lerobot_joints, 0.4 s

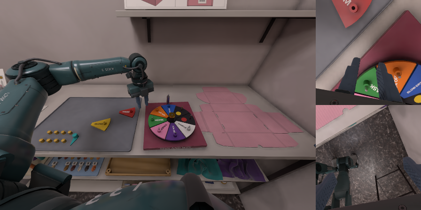R joints -6 108 17 114 -69 93 -152, 352 -398 1052, 0 0 -100, 0 -100 0, 110. L joints 96 44 -94 95 -85 90 -83, 491 210 956, 0 -1 -100, 73 -68 1, 29. Torso joints 363. Base. Head 16 40. Camera 111 23 1300, 74 21 -64, 27 -96 0
{"right_j1.pos": -5.7, "right_j2.pos": 108.2, "right_j3.pos": 17.5, "right_j4.pos": 113.7, "right_j5.pos": -68.8, "right_j6.pos": 92.8, "right_j7.pos": -152.1, "right_grip.pos": 100, "left_j1.pos": 96.2, "left_j2.pos": 44.2, "left_j3.pos": -93.8, "left_j4.pos": 94.8, "left_j5.pos": -85.2, "left_j6.pos": 89.7, "left_j7.pos": -82.7, "left_grip.pos": 26, "t1.pos": 362.8, "forward.pos": 0.0, "left.pos": 0.0, "turn_left.pos": 0.0, "pan.pos": 15.8, "tilt.pos": 40.0}

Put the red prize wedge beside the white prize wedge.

{"right_j1.pos": -5.8, "right_j2.pos": 108.2, "right_j3.pos": 17.5, "right_j4.pos": 113.6, "right_j5.pos": -68.8, "right_j6.pos": 92.8, "right_j7.pos": -152.1, "right_grip.pos": 100, "left_j1.pos": 93.0, "left_j2.pos": 51.6, "left_j3.pos": -94.8, "left_j4.pos": 89.6, "left_j5.pos": -88.2, "left_j6.pos": 87.4, "left_j7.pos": -88.3, "left_grip.pos": 26, "t1.pos": 362.8, "forward.pos": -0.1, "left.pos": 0.1, "turn_left.pos": 0.0, "pan.pos": 15.7, "tilt.pos": 40.0}
